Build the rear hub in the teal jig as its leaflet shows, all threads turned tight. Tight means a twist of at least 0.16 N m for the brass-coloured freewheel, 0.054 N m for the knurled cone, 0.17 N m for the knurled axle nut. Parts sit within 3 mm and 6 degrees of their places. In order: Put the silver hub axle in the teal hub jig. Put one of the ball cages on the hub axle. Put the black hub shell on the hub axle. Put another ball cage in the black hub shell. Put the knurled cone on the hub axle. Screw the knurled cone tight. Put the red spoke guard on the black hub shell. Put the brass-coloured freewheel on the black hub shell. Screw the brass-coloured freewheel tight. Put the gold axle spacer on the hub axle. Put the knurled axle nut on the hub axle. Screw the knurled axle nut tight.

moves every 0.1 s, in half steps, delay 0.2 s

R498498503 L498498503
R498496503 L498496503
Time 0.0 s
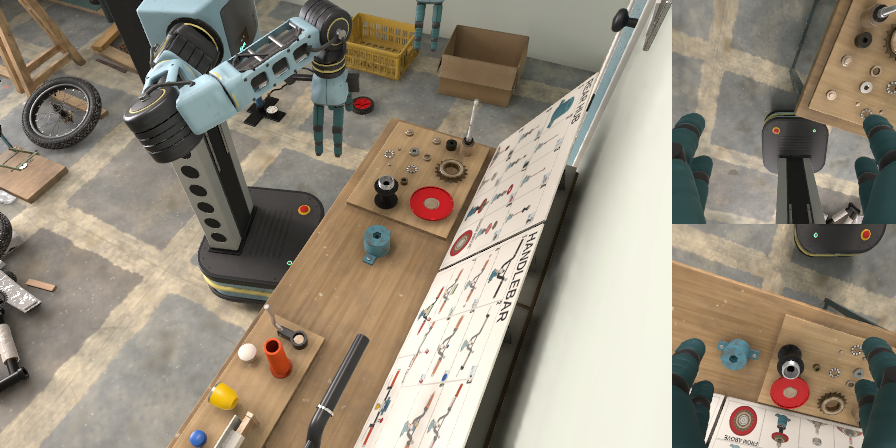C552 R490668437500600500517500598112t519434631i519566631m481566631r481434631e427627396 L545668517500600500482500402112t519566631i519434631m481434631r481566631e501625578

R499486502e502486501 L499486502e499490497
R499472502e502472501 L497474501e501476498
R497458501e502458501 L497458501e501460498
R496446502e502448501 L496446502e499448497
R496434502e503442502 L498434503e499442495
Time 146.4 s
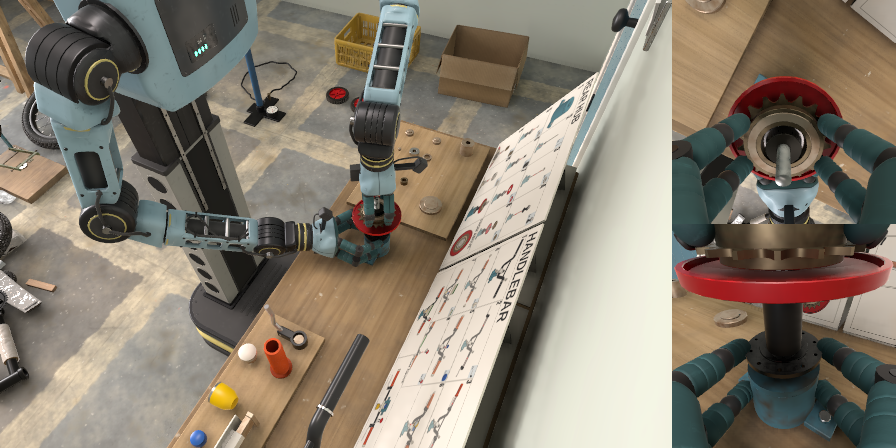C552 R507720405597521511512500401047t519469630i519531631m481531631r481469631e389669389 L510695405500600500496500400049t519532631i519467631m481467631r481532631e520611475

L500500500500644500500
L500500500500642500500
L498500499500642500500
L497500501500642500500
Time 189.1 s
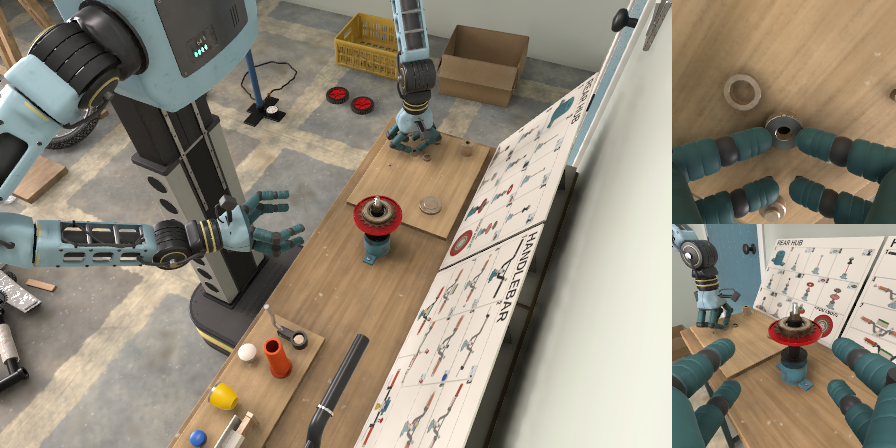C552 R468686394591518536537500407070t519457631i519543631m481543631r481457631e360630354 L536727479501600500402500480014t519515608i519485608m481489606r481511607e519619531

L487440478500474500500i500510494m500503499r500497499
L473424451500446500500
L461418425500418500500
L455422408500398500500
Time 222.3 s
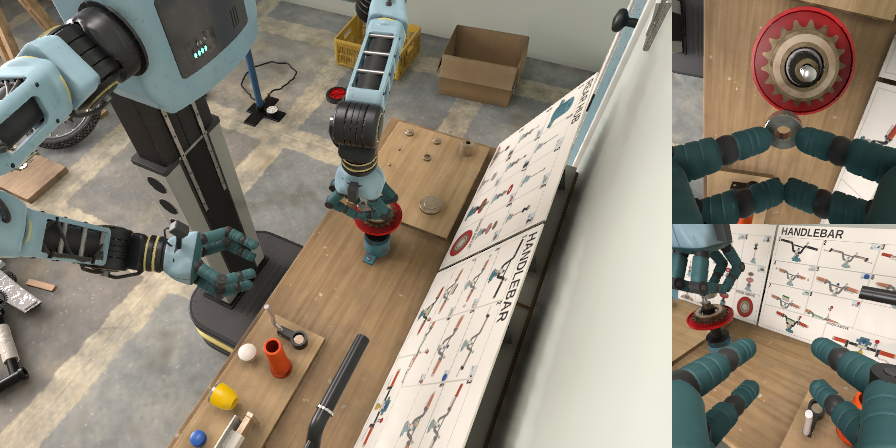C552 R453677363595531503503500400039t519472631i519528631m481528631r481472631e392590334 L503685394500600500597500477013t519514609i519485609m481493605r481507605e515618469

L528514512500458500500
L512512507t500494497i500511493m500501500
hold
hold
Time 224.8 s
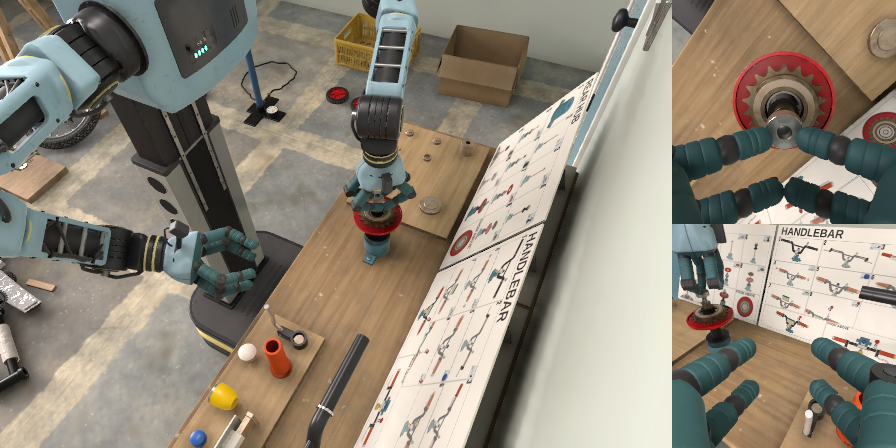C552 R453677363595531503503500400039t519472631i519528631m481528631r481472631e392590334 L511689401501600500597499524013t519515610i519485609m481492605r481508605e518620476

L498512503
L500512504
L501512503
L499512502
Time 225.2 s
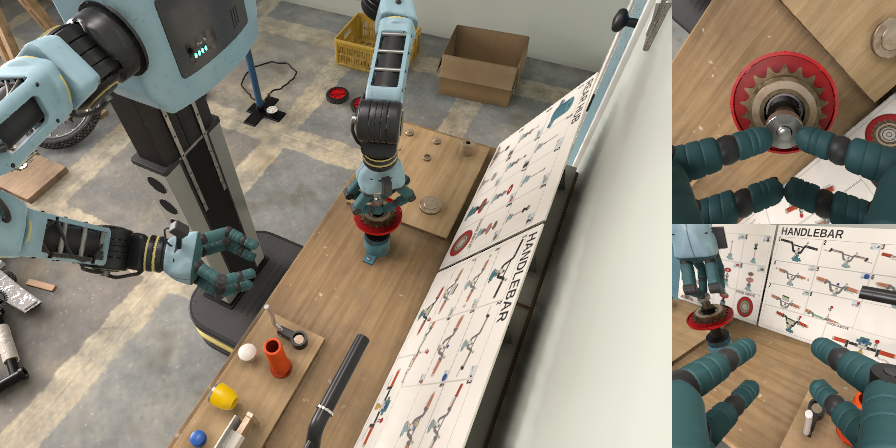C552 R453677363595531503503500400039t519472631i519528631m481528631r481472631e392590334 L511691401501600500597499524013t519515610i519485609m481492605r481508605e518621476

L498498503
L500498504
hold
hold
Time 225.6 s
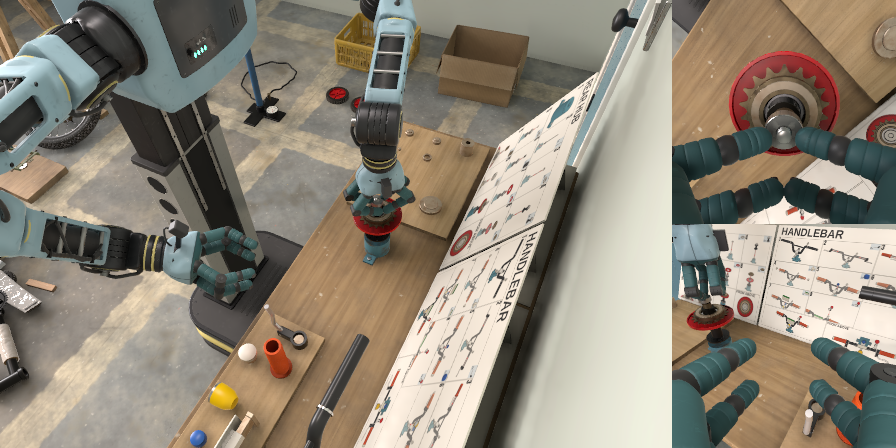C552 R453677363595531503503500400039t519472631i519528631m481528631r481472631e392590334 L511691401501600500597499524013t519514610i519485609m481492605r481508605e518621476

hold
hold
L498500503498502499500
L496500502498510499500
L492500502500536500500
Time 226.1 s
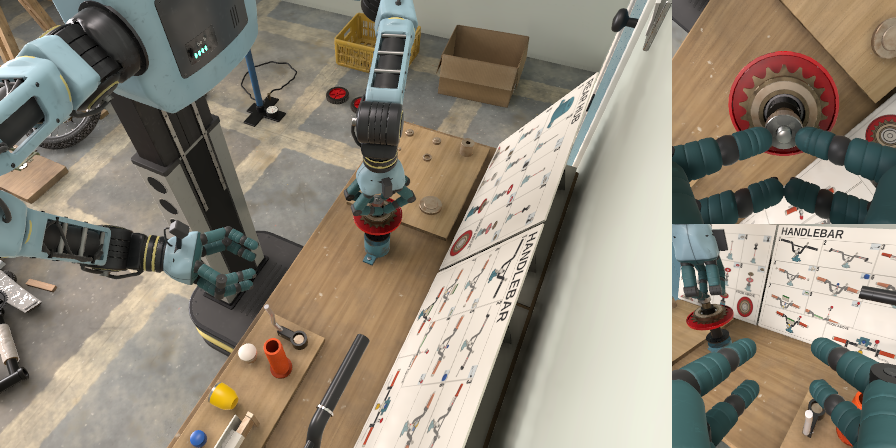C552 R453677363595531503503500400039t519472631i519528631m481528631r481472631e392590334 L511691401501600500597499524013t519514610i519485609m481492605r481508605e518621476

L487500502500568500500
L482500503500602500500
L478500505500624500500
L479500511500638500500
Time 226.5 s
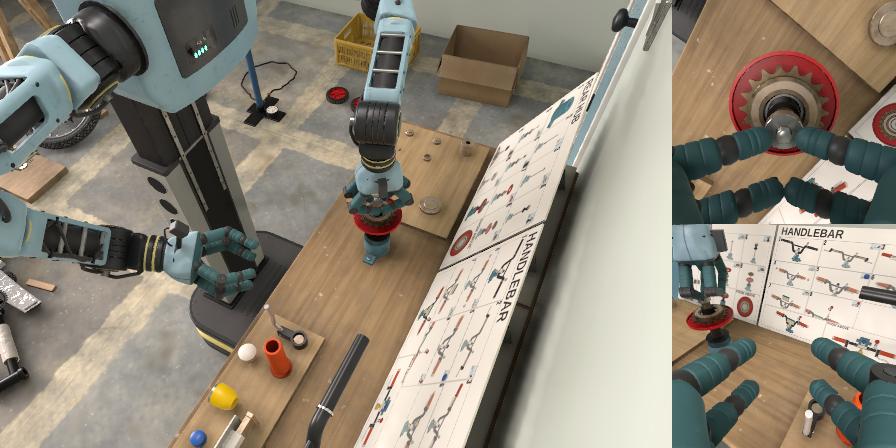C552 R453677363595531503503500400039t519472631i519528631m481528631r481472631e392590334 L510691401501600500600499507013t519514610i519485609m481492605r481508605e518621476

L479500515500642500500
L484500519498644499500
L487500522498644499500
L492500525500644500500
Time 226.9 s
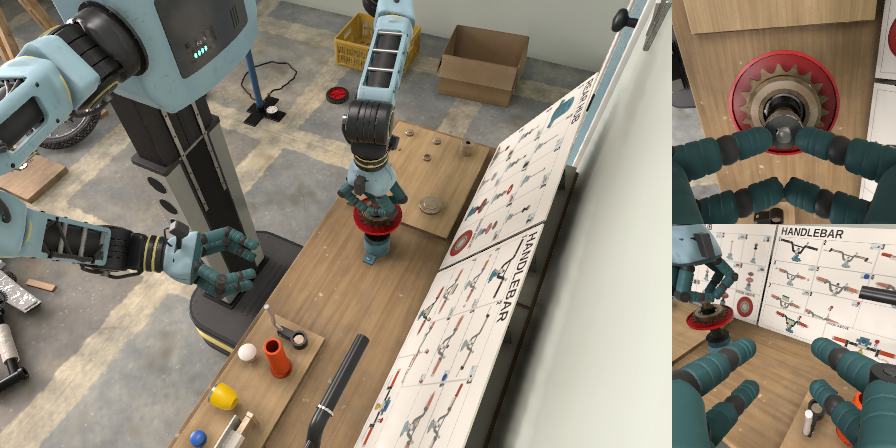C552 R453677363595531503503500400039t519472631i519528631m481528631r481472631e392590334 L507691402501600499578499437013t519514610i519485609m481492605r481508605e519619476

L496500526500644500500
L500500523500644500500
L504500524500644500500
L510500522500644500500
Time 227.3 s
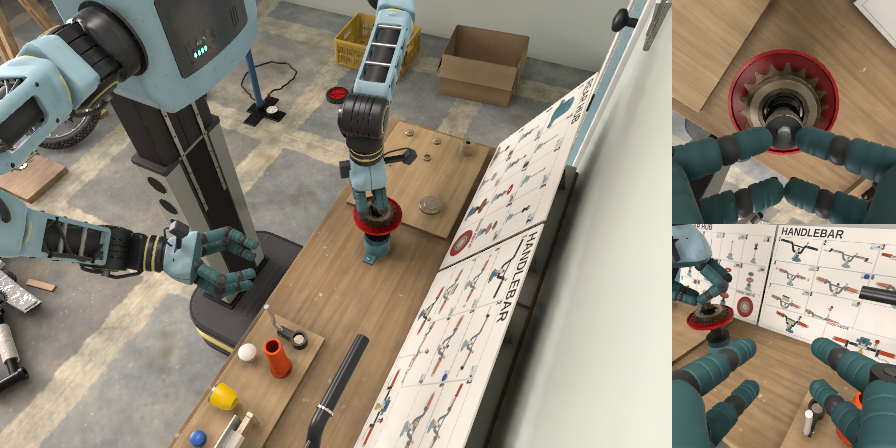C552 R453677363595531503503500400039t519472631i519528631m481528631r481472631e392590334 L505691405500600498506498400013t519515610i519485609m481492605r481508605e520617479

L514500520500644500500
L517500518499646497500
L518500513499646497500
L520500510500644500500
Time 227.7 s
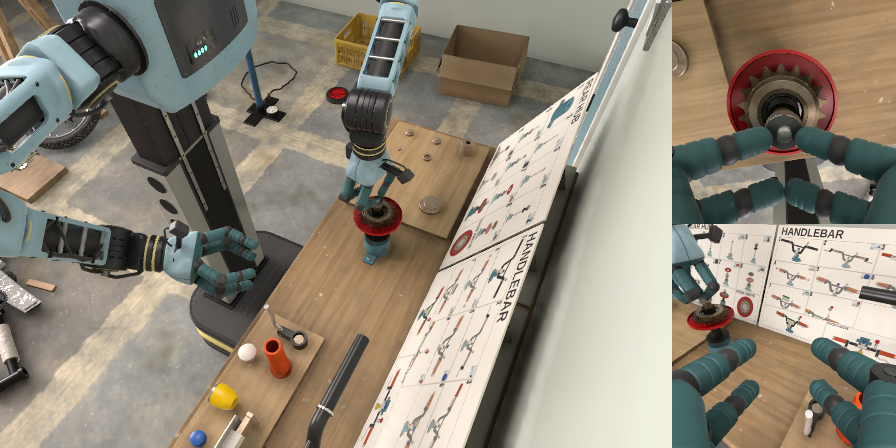C552 R453677363595531503503500400039t519472631i519528631m481528631r481472631e392590334 L506691408499600499438498422013t519515610i519485609m481492605r481508605e522615482

L521500503500644500500
L522500499500644500500
L520500494499644497500
L520500491499644497500
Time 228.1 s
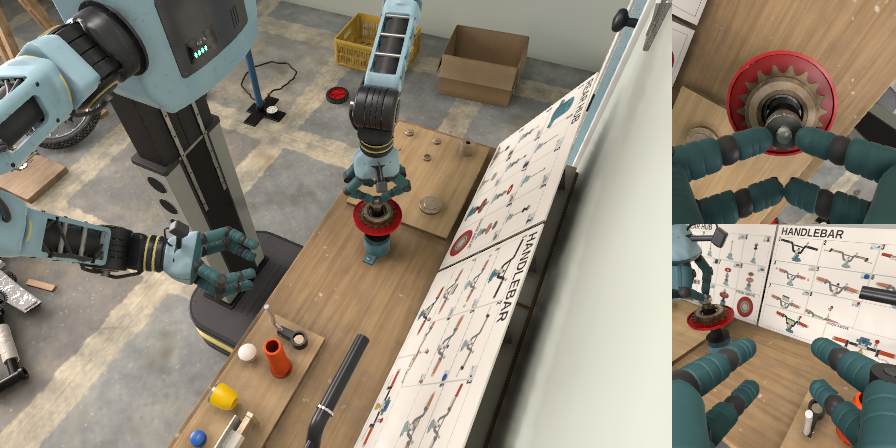C552 R453677363595531503503500400039t519472631i519528631m481528631r481472631e392590334 L510692410499600499400499504013t519515610i519485609m481492605r481508605e522614483

L514500488499642497500
L511500486501632498500
L507500488500612500500
L505500491500576500500
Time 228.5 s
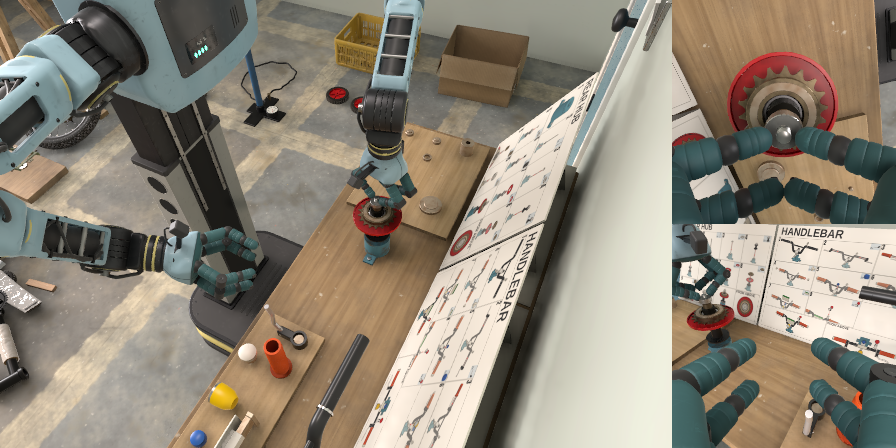C552 R453677363595531503503500400039t519472631i519528631m481528631r481472631e392590334 L513692408499600500436500576013t519514610i519485609m481492605r481508605e522613481

L502500497
hold
hold
hold
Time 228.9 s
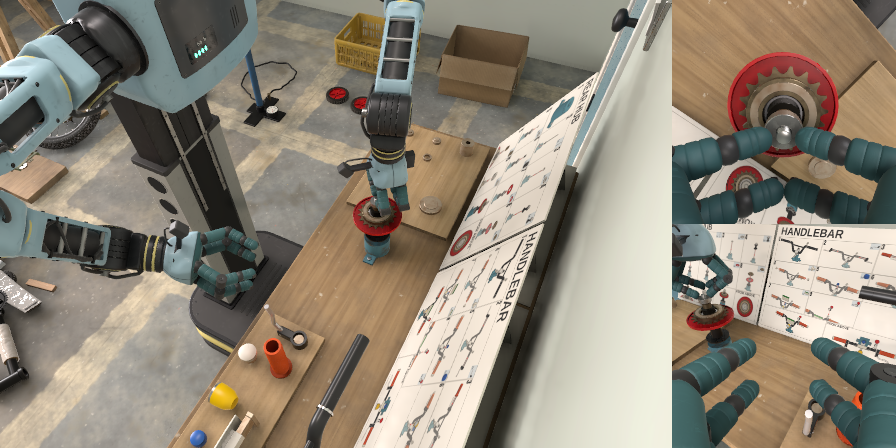C552 R453677363595531503503500400039t519472631i519528631m481528631r481472631e392590334 L514692406499600501481499598013t519514610i519485609m481492605r481508605e521613479

hold
L498500503498498499500t500497498i500505497
L498500503498496499500t500500501i500500499
L498498503500494500500t500502500i500498500m500498500r500502500
L500498504500488500500t500505500i500495500m500495500r500505500
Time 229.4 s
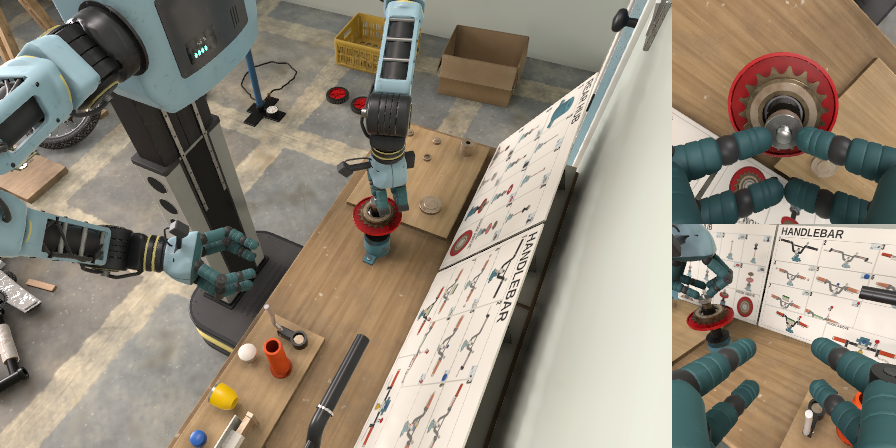C552 R453677363595531503503500400039t519472631i519528631m481528631r481472631e392590334 L514692406500600500482500598013t519514610i519485609m481492605r481508605e521613479

L498500508500464500500t500511500i500490501m500487502r500513502
L494500513500432500500i500493500m500487503r500513503
L491502518500400500500t500505500m500489503
L488502521500376500500r500506502e505498515
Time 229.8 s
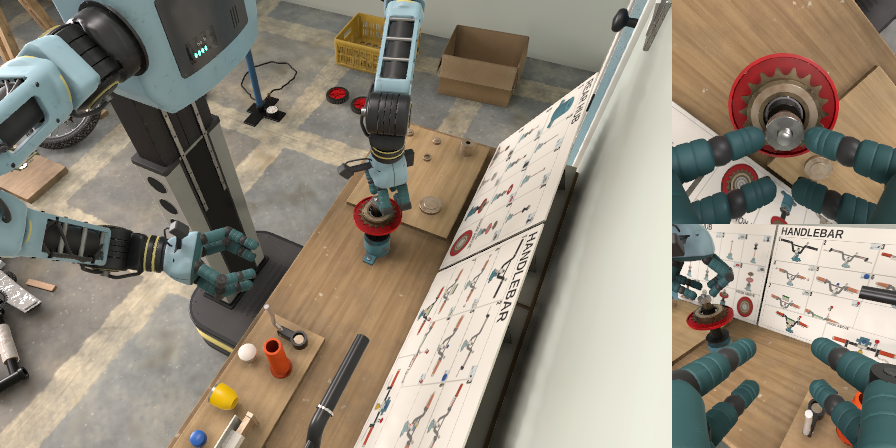C552 R453677363595531503503500400039t519472631i519528631m481528631r481472631e392590334 L514692407500600500470500595027t519522610i519479610m481485607r481515606e521613479

L482500517500364500500t500499499e504498512
L482500515500358500500e504498509
L478500510500356500500m500499500
L477500507500356500500
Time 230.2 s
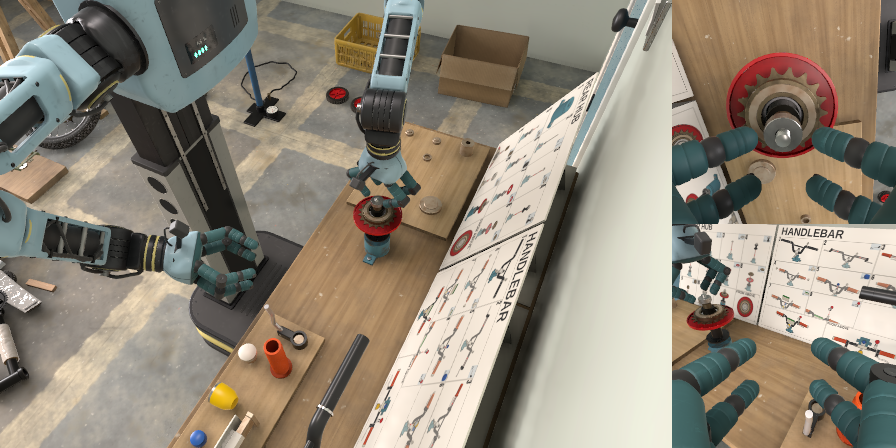C552 R453677363595531503503500400039t519472631i519528631m481528631r481472631e392590334 L512692409500600500416500554032t519524609i519476609m481477609r481523609e522613481

L476498502499356502500
L478498498499358502500
L479498492499358502500
L481498489500356500500
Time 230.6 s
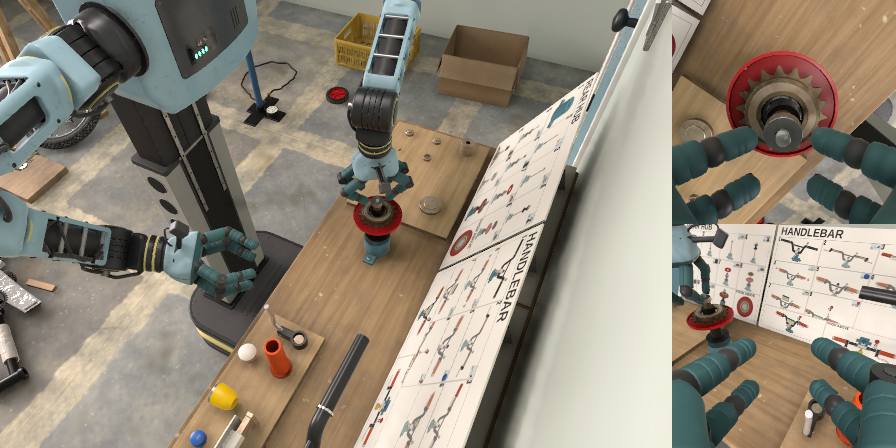C552 R453677363595531503503500400039t519472631i519528631m481528631r481472631e393590334 L508692410500600499404499474032t519524609i519476609m481476609r481523609e522613482

L485500486500356500500
L489500484502356501500
L492500481500358500500
L496498479500358500500
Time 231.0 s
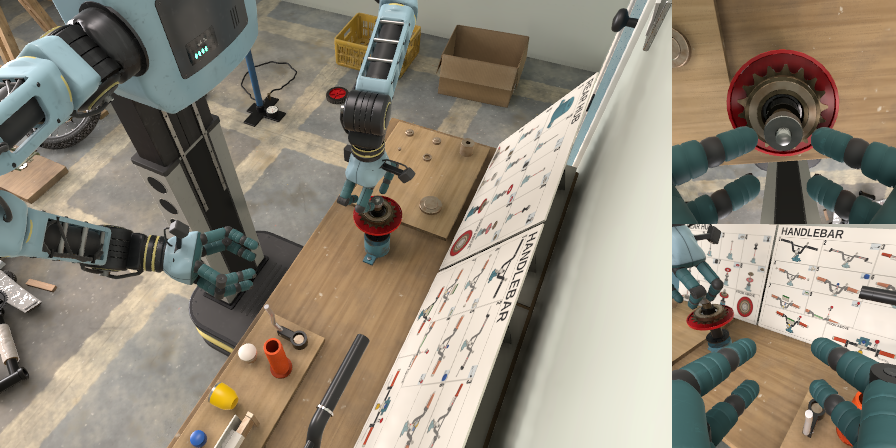C552 R453677363595531503503500400039t519472631i519528631m481528631r481472631e393590334 L506692407500600499454499411032t519524609i519476609m481476609r481523609e521616480

L502498480500356500500
L507498481499356502500
L510500483499356502500
L514500488500358500500
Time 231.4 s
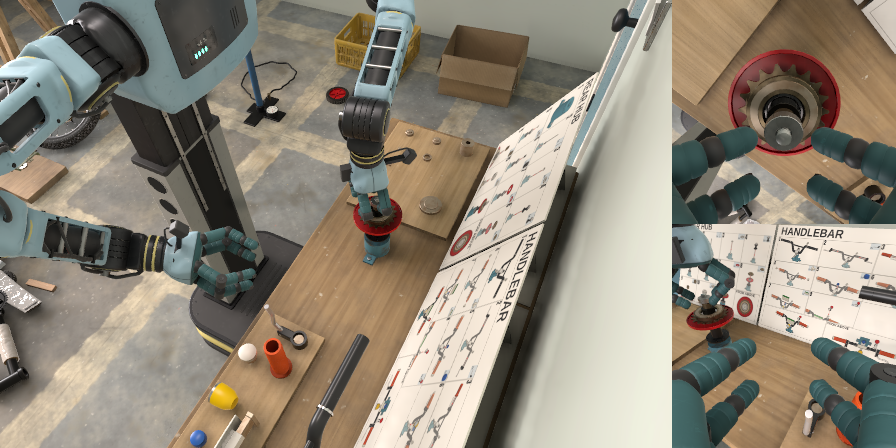C552 R453677363595531503503500400039t519472631i519528631m481528631r481472631e393590334 L505692404500600500535500406032t519524609i519476609m481476609r481524609e520618477

L517500491500358500500
L520498494500358500500
L520498498500356500500
L521498503500356500500
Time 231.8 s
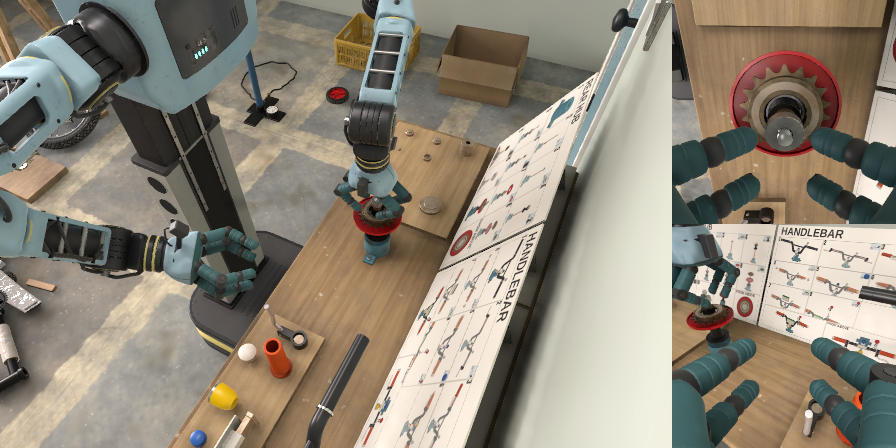C552 R453677363595531503503500400039t519472631i519528631m481528631r481472631e393590334 L508692401500600500592500462032t519524609i519476609m481476609r481524609e518620476

L521498508500356500500
L521500512499360502500
L517500515499372502500
L512500514500390500500
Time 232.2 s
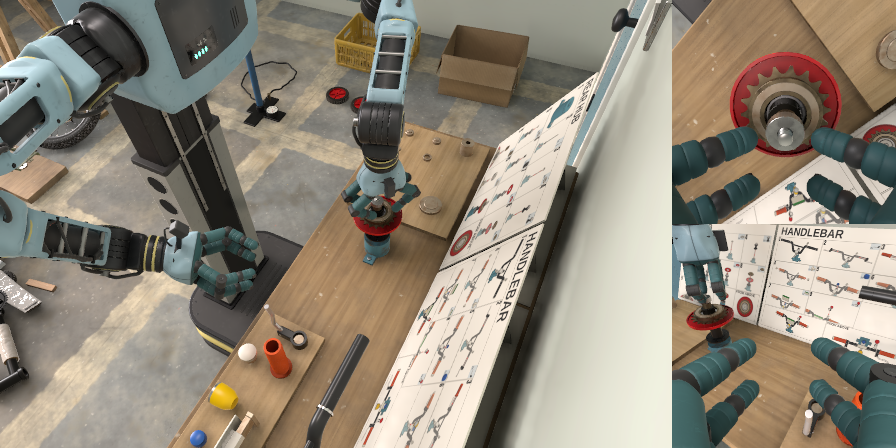C552 R453677363595531503503500400039t519472631i519528631m481528631r481472631e393590334 L512692401500600500590500543032t519524609i519476609m481476609r481524609e518622476

L507498511500426500500
L502500508500460500500
L500500504
hold
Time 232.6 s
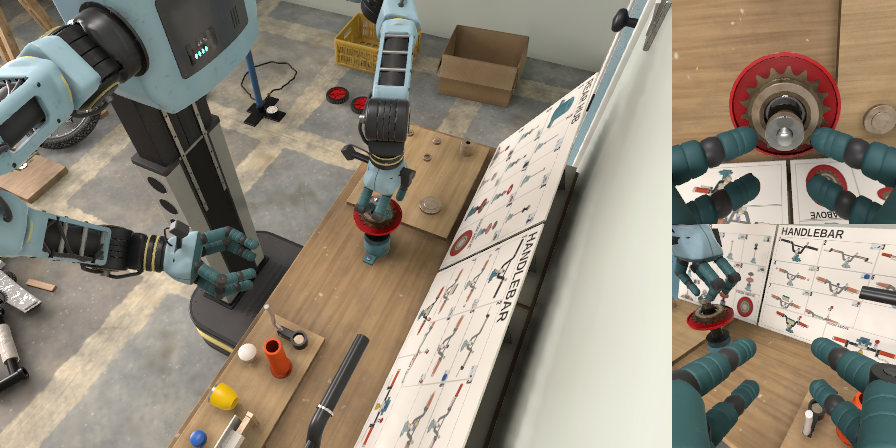C552 R453677363595531503503500400039t519472631i519528631m481528631r481472631e393590334 L514692403500600499552501586032t519524609i519476609m481476609r481524609e518624479

hold
hold
L499498502500504500500t500488500i500512500m500512500r500489500
L499498502500506500500t500498499i500503498m500503499r500498499
L499498502500506500500t500497500i500504500m500503500r500497500
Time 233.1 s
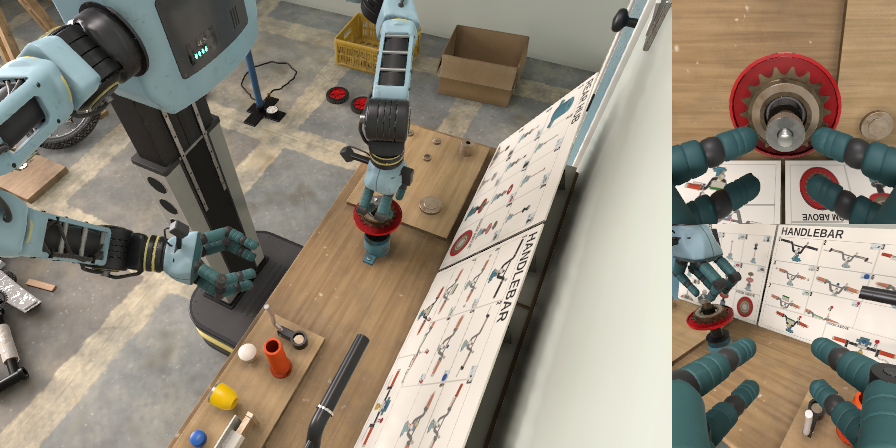C552 R453677363595531503503500400039t519472631i519528631m481528631r481472631e393590334 L514692403500600500549501587031t519524609i519476609m481476609r481523609e518625479

L499498502500506500500t500495500i500505500m500505500r500495500
L499498502500506500500t500496501i500504501m500505501r500496501
L499500502498508499500t500495500i500505500m500505500r500495500
L496500502498508499500t500499499i500502499m500501499r500499499
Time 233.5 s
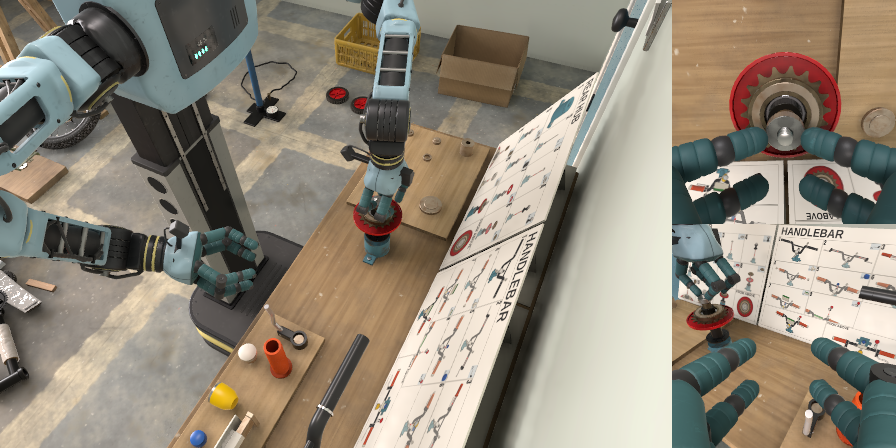C552 R453677363595531503503500400039t519472631i519528631m481528631r481472631e393590334 L514692403500600500552500586016t519516609i519484609m481483609r481517609e518624479

L497502501500512500500t500496498i500505497m500504497r500495497
L494502499500536500500t500496497i500506496m500505497r500495497
L491500495500568500500t500495497i500507496m500505497r500495497
L485500493498600499500i500508495m500504498r500496498
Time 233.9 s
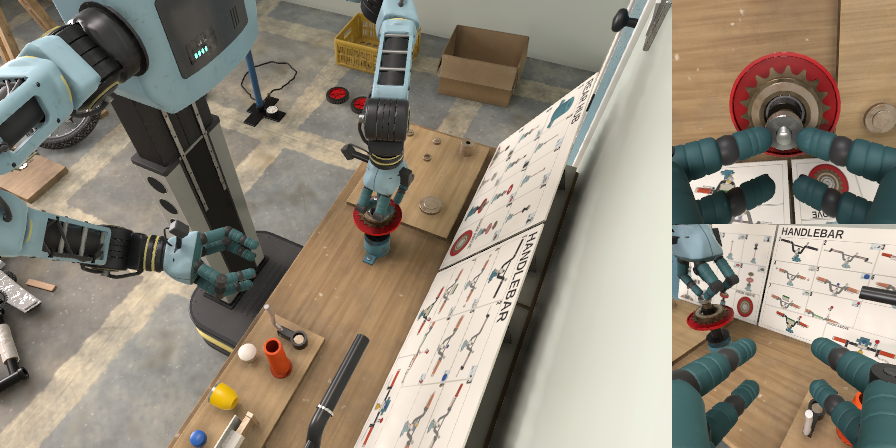C552 R453677363595531503503500400039t519472631i519528631m481528631r481472631e393590334 L514692403500600499557501582014t519515609i519485609m481487608r481513608e518624479

L482500491498624499500t500494497i500509495
L480500495498636499500m500503499r500497499
L478500498499640497500t500493496i500510494m500503499
L476502504501642498500
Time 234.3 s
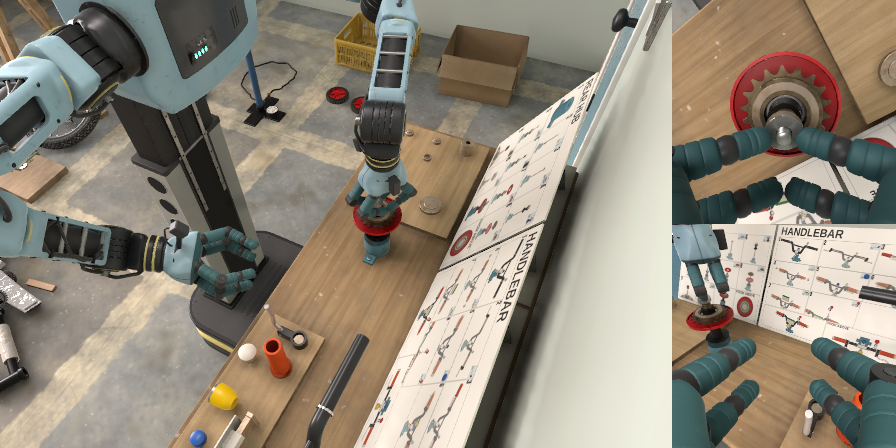C552 R453677363595531503503500400039t519472631i519528631m481528631r481472631e393590334 L511692401500600499592501539014t519515609i519485609m481492605r481508605e518623477

L477502507501642498500
L478502513500642500500e504480500
L481502516498642499500e507482504
L485502521498642499500
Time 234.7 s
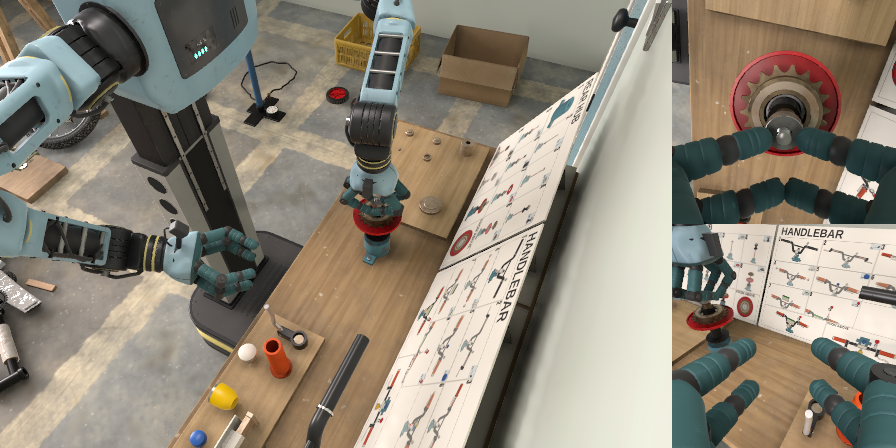C552 R453677363595531503503500400039t519472631i519528631m481528631r481472631e393590334 L508692401500600500591500459014t519515609i519485609m481494605r481507605e518621476

L489502522498642499500
L493502524500642500500
L497502524500642500500
L501502526500642500500
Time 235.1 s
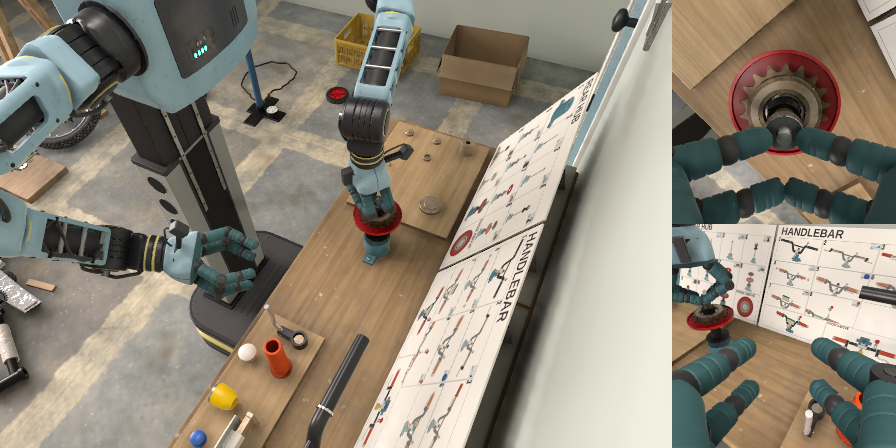C552 R453677363595531503503500400039t519472631i519528631m481528631r481472631e392590334 L505692404500600499532499405014t519515609i519485609m481494605r481507605e519618477

L506502525500642500500
L510502522500642500500
L514502520500642500500
L516502516500642500500
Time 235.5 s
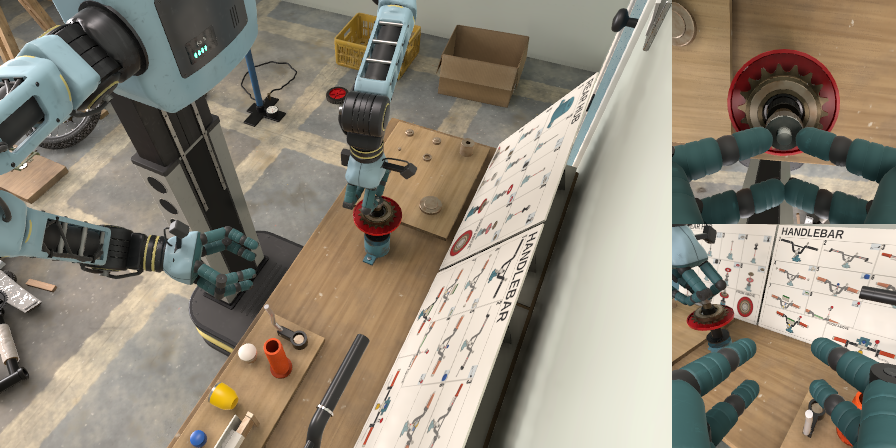C552 R453677363595531503503500400039t519472631i519528631m481528631r481472631e392590334 L506692408500600499452500412014t519515609i519485609m481494605r481507605e521616480

L520502514500642500500
L523502509500642500500
L523502504500642500500
L522502499500642500500
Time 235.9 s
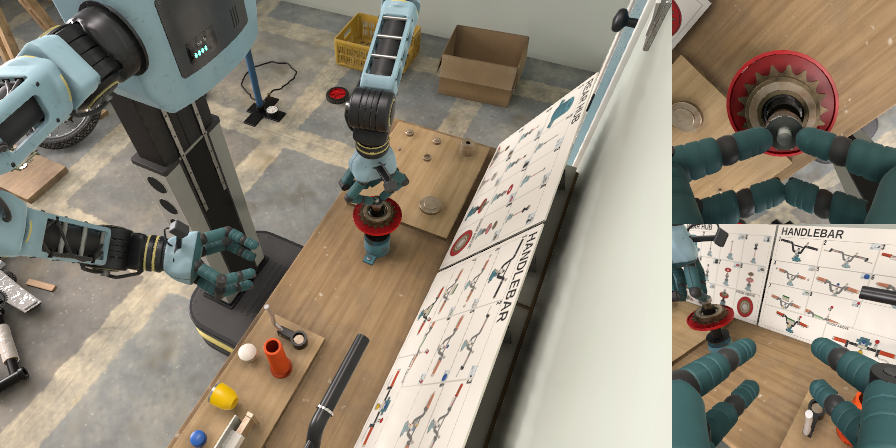C552 R453677363595531503503500400039t519472631i519528631m481528631r481472631e392590334 L508692410500600499403500475014t519515609i519485609m481494605r481507605e522614482

L520502494498642499500
L518502490498642499500
L517502487499640497500
L513502487501628498500
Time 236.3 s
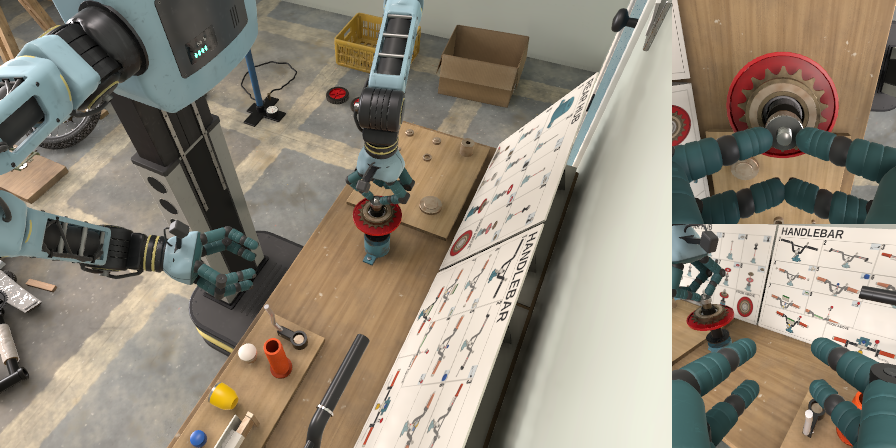C552 R453677363595531503503500400039t519472631i519528631m481528631r481472631e392590334 L512692409499600499416500554014t519515609i519485609m481494605r481507605e522613482

L508502486501610498500
L505502491501572498500
L502502497498538499500
hold
